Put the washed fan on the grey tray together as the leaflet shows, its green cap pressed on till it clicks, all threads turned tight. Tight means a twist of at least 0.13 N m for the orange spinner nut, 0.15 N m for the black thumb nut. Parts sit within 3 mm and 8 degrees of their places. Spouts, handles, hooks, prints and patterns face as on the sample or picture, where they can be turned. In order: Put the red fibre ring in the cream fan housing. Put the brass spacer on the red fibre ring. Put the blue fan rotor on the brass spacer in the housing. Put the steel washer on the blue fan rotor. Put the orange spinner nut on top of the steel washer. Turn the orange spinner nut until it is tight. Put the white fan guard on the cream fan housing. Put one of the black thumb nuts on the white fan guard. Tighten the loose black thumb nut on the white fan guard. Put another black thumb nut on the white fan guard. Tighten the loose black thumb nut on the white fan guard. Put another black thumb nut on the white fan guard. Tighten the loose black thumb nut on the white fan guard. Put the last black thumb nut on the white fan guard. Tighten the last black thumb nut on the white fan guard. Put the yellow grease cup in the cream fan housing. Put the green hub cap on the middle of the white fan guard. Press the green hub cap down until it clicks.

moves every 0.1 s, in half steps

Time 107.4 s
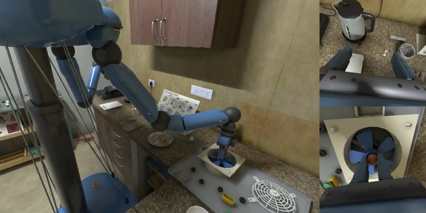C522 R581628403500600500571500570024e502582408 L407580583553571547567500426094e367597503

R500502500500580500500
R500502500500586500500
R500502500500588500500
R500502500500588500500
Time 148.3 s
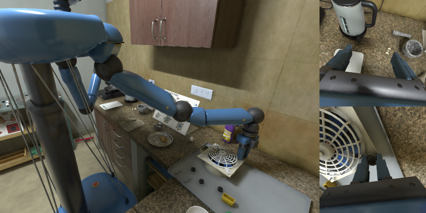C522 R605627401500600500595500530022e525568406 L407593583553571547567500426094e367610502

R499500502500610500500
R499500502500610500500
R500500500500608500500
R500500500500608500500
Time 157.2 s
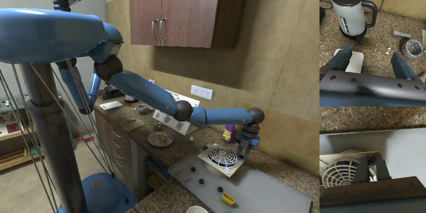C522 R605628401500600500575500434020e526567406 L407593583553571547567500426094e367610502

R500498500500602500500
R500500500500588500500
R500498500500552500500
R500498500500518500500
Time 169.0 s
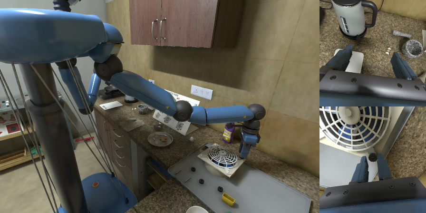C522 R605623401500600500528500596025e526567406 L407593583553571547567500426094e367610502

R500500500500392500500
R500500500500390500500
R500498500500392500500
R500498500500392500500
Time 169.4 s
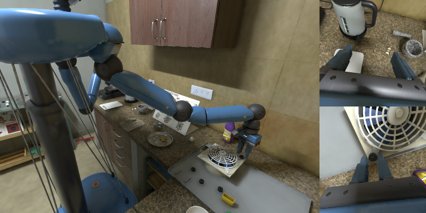C522 R605623401500600500440500580025e526568406 L407593583553571547567500426094e367610502

R500500500500392500500
R500500500500394500500
R500500500500402500500
R500508500500430500500
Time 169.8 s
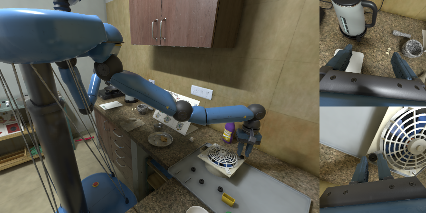C522 R605623401500600500401500514025e526567406 L407593583553571547567500426094e367610502

R498526499500466500500
R498528499
R500516500
hold
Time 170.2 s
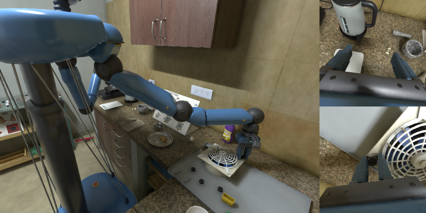C522 R605628401500600500400500499025e526568406 L407593583553571547567500426094e367610502

hold
R500498500500500500495
hold
R500498500500500500495
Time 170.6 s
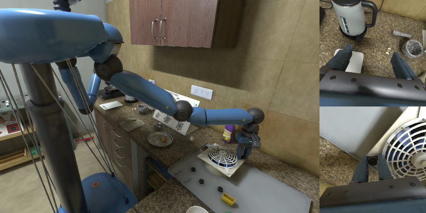C522 R605628401500600500400500499025e526567406 L407593583553571547567500426094e367610502

hold
R500500500500500500495
R500500500
R500500500500500500495
hold
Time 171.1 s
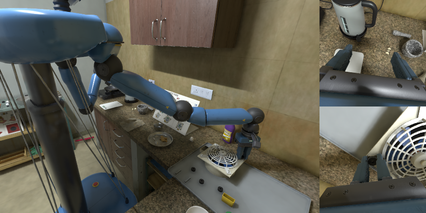C522 R605628401500600500400500499022e526567406 L407593583553571547567500426094e367610502

R500500500500500500504
hold
R500500500500518500500
R500500500500548500500
R500500500500570500500
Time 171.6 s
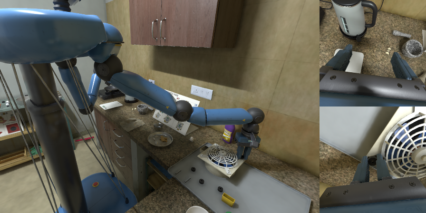C522 R605628401500600500401500516021e526567406 L407593583553571547567500426094e367610502

R500500500500582500500
R500500500500588500500
R498500499500590500500
R498500499500592500500
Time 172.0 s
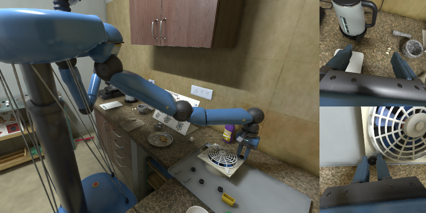C522 R605628401500600500429500571022e526568406 L407593583553571547567500426094e367610502

R498500499500592500500
R500500500500588500504
R500500500500580500500
R500500500500558500504
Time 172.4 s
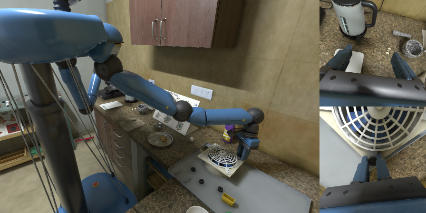C522 R605628401500600500486500599021e526568406 L407593583553571547567500426094e367610502

R500500500500530500500
hold
hold
hold
hold
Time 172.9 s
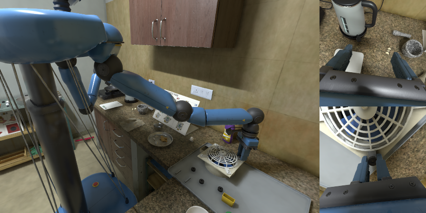C522 R605628401500600500499500600021e526568406 L407593583553571547567500426094e367610502

R500500500500532500500
R500500500500564500500
R500500500500582500504
R500498500500588500500
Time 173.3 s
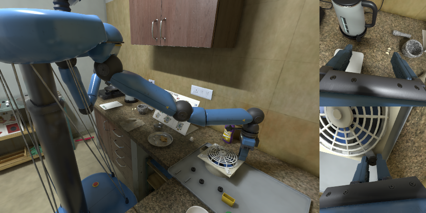C522 R605628401500600500544500590022e526567406 L407593583553571547567500426094e367610502

R500498500500590500500
R500498500500590500500
R500498500500590500500
R500500500500590500504
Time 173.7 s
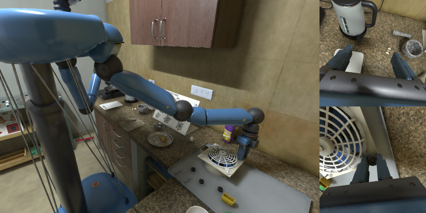C522 R605628401499600500590501543022e526567406 L407593583553571547567500426094e367610502

R500500500500584500500
R500500500500572500500
R500498500500544500504
hold
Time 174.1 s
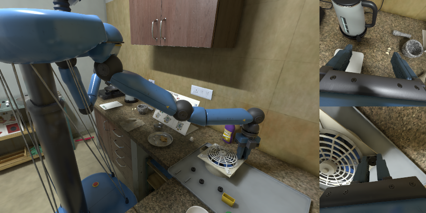C522 R605628401499600500600501503021e526567406 L407593584553571547567500426094e367610502

hold
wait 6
R498498499
hold
hold
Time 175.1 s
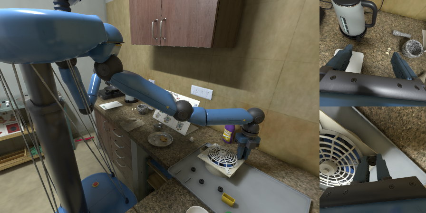C522 R605628401499600500600501502021e526567406 L407593583553571547567500426094e367610502

R498498499500502500510
R498498499500502500505
hold
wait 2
R500498500
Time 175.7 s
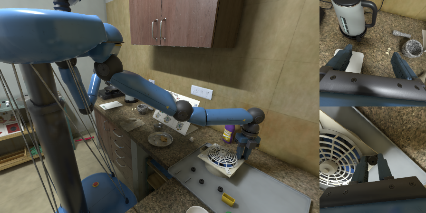C522 R605627401499600500600501501026e526567406 L407593583553571547567500426094e367610502

hold
hold
hold
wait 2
R499500502
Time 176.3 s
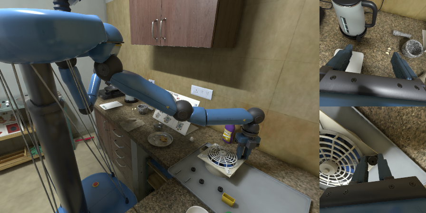C522 R605627401499600500600501501026e526567406 L407593583553571547567500426094e367610502

hold
R500500500
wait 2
R500492500e497498500 L500492500e500492500
R500478500e497484500 L500478500e500480500
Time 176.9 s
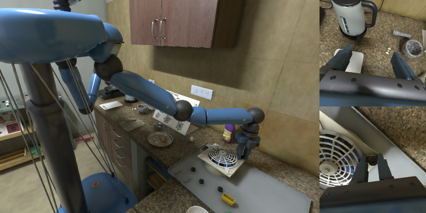C522 R605627401499600500600501501026e526567406 L407592583553571547567500426094e367610503

R500466500e497470500 L500466500e500466500
R500454500e499462502 L498456499e500460503
R498450499500500500500e499462502 L498450499e502458507
R500452500e497462500 L500452500e501458506
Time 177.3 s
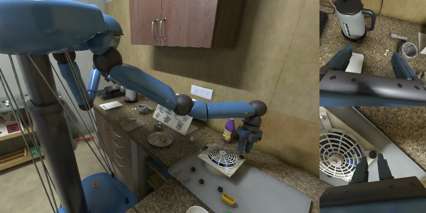C522 R605617401500600500600500501026e526559406 L407583583553570547567500426094e367602504

R500458500e500462500 L500458500e500460503
R500464500e500462500 L500464500e500462497
R500464500e500462500 L500464500e500462497
R500462500e500462500 L498462499e500462497
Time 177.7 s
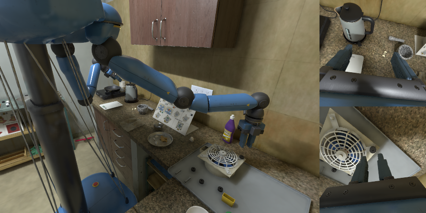C522 R605609401500600500600500501026e526551406 L407574584553570547567500426094e367593504

R500462500e500462500 L498462499e500462497
R498462499e498462499 L500462500e500460497
R498460499e498462499 L500462500e500460497
R500460500e500460500 L500460500e500460500
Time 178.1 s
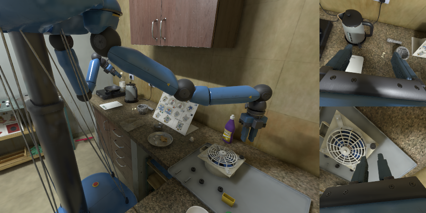C522 R605600401500600500600500501026e526542406 L407566583553571547567500426094e367584504

R500466500e500462500 L500464500e500462497
R500476500e500464500 L500476500e498466489
hold
hold
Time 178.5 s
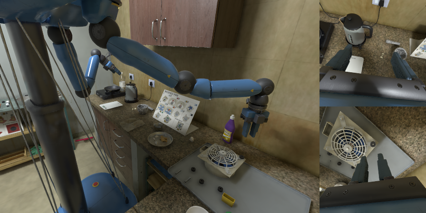C522 R605595401500600500600500501026e526535406 L407560583553571547567500426094e367578502

hold
hold
hold
R495502496500490500508
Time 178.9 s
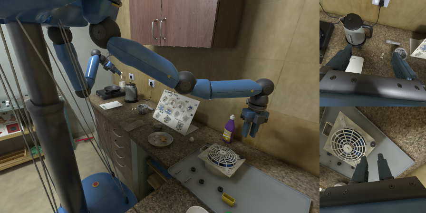C522 R605595401500600500600500501026e526535406 L408561583553571547567500426094e367578502

R488508489500476500500
R478518479500456500500
R469526471500438500500
R463534467500422500500
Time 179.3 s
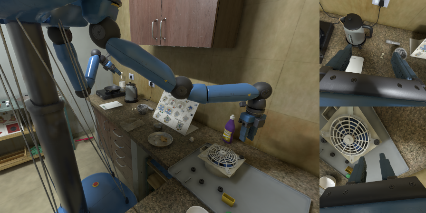C522 R601599397500600500595500532034e521542404 L407561583553571547567500426094e367578503

R458538463500414500500
R456540459500410500500
R457538460500408500500
R457538460500408500500
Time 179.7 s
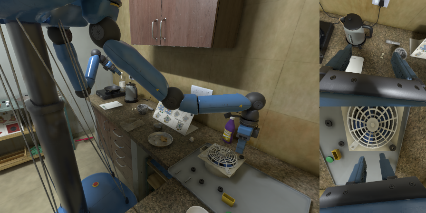C522 R592608389500600500554500584034e513552401 L407560583553571547567500426094e367578503

R456540462500408500500
R457540460500408500500
R457538460500408500500
R457538460498408499500
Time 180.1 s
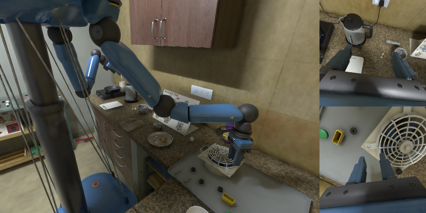C522 R582616380500600501488499599034e504559398 L407560583553571547567500426094e367578503

R457540460498408499500
R457540460499408502500
R457542460499412502500
R463548467500422500500
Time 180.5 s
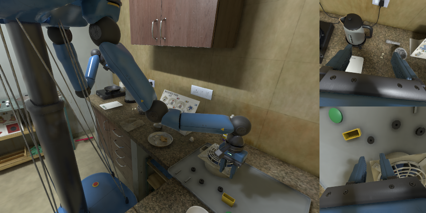C522 R573626371500600500427500569034e497565395 L407560583553571547567500426094e367578503

R471550475500438500500
R482542484498462499500
R493530492498482499500
R498516499
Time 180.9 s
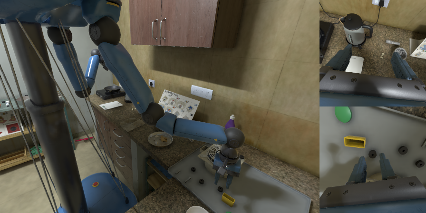C522 R569635367501600500409501542034e493566394 L407560583553571547567500426094e367578503

R500504500
hold
hold
hold
R500508500500502500500
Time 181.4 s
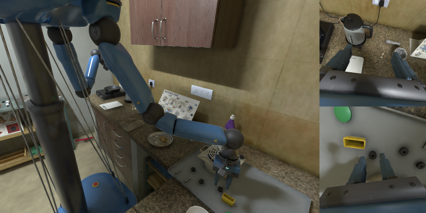C522 R569636367501600500409501542034e494566394 L407560583553571547567500426094e367578503

R500518500500506500500
R500522500
R500522500
R500522500
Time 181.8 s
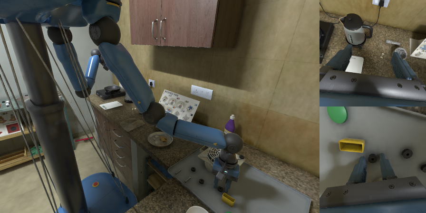C522 R569641367500600500410500545034e494566394 L407560583553571547567500426094e367578503

R498518499
R498510499
hold
hold
R500498500500500500484
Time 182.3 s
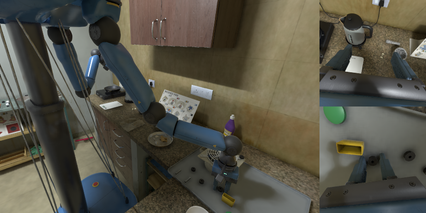C522 R568643367500600500410501545034e495565394 L407560583553571547567500426094e367578503

hold
hold
hold
R500500500
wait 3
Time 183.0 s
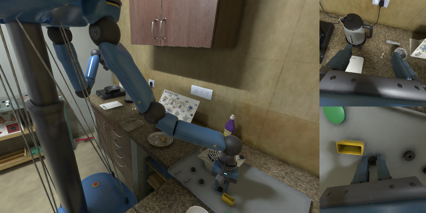C522 R568643367500600500410500545022e495565394 L407560583553571547567500426094e367578503

R500486500
R500466500
R500442500
R500422500
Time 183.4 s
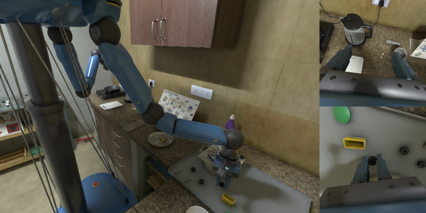C522 R569633367501600500410501545022e494566394 L408560583553571547567500426094e367578503

R501414506502494501500
R502418514502486501500
R507432533499468502500
R513450555499448502500
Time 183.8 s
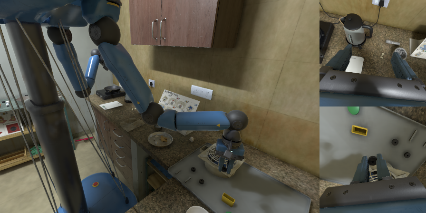C522 R570617372500600500404501528022e493567396 L407560583553570547567500426094e367578503

R518472579500428500500
R522486594502412501500
R522496600502406501500
R524496601500404500500
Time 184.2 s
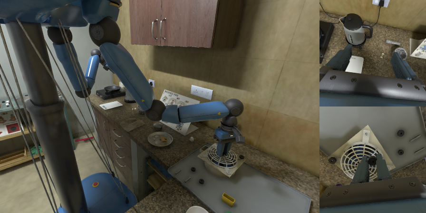C522 R574614390500600500404500471022e496566403 L407560583553571547567500426094e367578503

R526498602500402500500
R526498602501402498500
R524498601501404498500
R520500596500408500500
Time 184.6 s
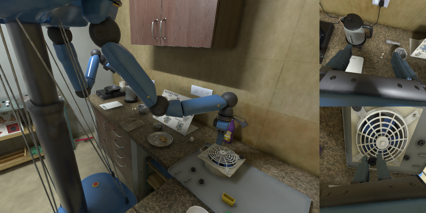C522 R580614415500600500457500410022e500564412 L407560583553571547567500426094e367578503

R519510582500422500500
R513522562502440501500
R509528537503464500500
R504528515501484498500
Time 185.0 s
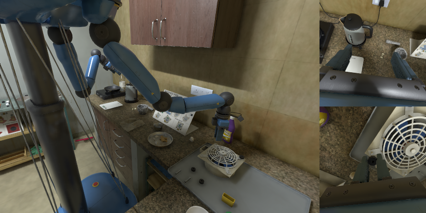C522 R582619427500600500494500400022e503561418 L408561584553571547567500426094e367578503

R500516503
hold
hold
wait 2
R500508500
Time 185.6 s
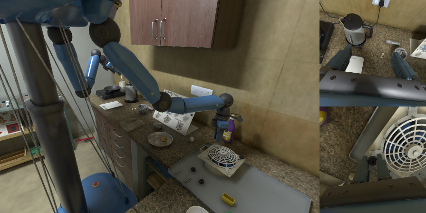C522 R583620427500600500495500400022e503561418 L407560583553571547567500426094e367578503

R500516500
R500520500
R500520500
R500516500
